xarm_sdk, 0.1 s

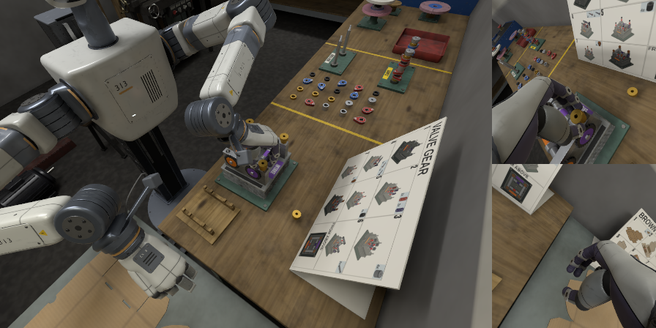R 563 -285 136, 0 0 -100, 100 5 0, 24, tips 15 27 124, 23 66 126, 7 67 125, -9 40 66, -21 39 59. L 556 29 165, 1 0 -100, -42 -91 0, 20, tips 14 -28 124, 25 -62 126, 7 -63 126, -10 -40 66, -21 -39 59. Camera 765 -271 657, -40 44 -80, 80 60 -6
right.set_servo_cartesian([562.9, -285.1, 135.9, -179.8, 0.1, 92.9])
right.set_gripper_position(215)
right.move_thumb(14.9, 27.2, 124.0)
right.move_index(23.5, 66.3, 125.5)
right.move_middle(6.5, 66.7, 125.1)
right.move_ring(-9.5, 40.1, 65.9)
right.move_little(-21.1, 38.6, 59.3)
left.set_servo_cartesian([556.0, 29.3, 165.2, -179.9, -0.5, -24.8])
left.set_gripper_position(176)
left.move_thumb(13.7, -27.7, 124.4)
left.move_index(24.5, -62.4, 126.0)
left.move_middle(6.5, -62.7, 126.1)
left.move_ring(-9.8, -40.1, 66.0)
left.move_little(-21.2, -38.7, 59.1)

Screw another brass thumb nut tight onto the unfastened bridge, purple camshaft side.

right.set_servo_cartesian([562.9, -284.4, 136.1, -179.8, 0.1, 92.9])
right.set_gripper_position(216)
right.move_thumb(15.2, 27.5, 123.8)
right.move_index(23.4, 66.2, 125.5)
right.move_little(-21.3, 39.1, 58.6)
left.set_servo_cartesian([554.9, 29.1, 165.2, -180.2, -0.1, -33.8])
left.set_gripper_position(34)
left.move_thumb(15.7, -38.7, 122.4)
left.move_index(23.5, -59.4, 124.0)
left.move_middle(6.5, -60.7, 124.1)
left.move_ring(-9.8, -40.1, 65.0)
left.move_little(-20.7, -39.0, 58.4)
